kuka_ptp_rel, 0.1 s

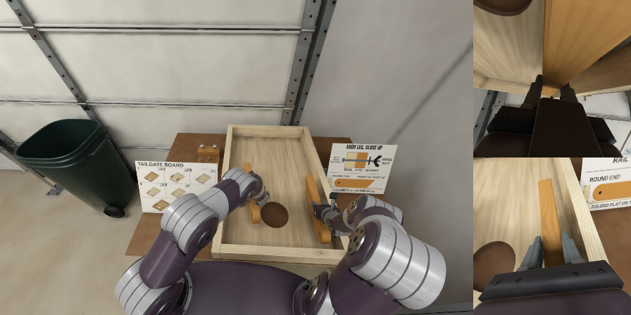R joints 31 24 87 53 143 37 4, 493 -356 132, 76 -3 -64, 5 -99 11, 38. L joints -34 54 41 60 -104 29 -38, 562 -26 120, 65 13 -75, -19 98 1, 38. Torso joints 813. Base. Camera 25 5 929, 68 7 -73, 9 -100 0

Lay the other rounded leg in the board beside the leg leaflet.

R: PTP_REL {A1 -0.27, A2 -0.18, A3 0.56, A4 -0.58, A5 1.55, A6 -0.48, A7 -2.23}
R: GRIP(20.4)
L: PTP_REL {A1 0.45, A2 -4.64, A3 5.18, A4 2.72, A5 -4.94, A6 1.28, A7 3.58}
L: GRIP(19.7)
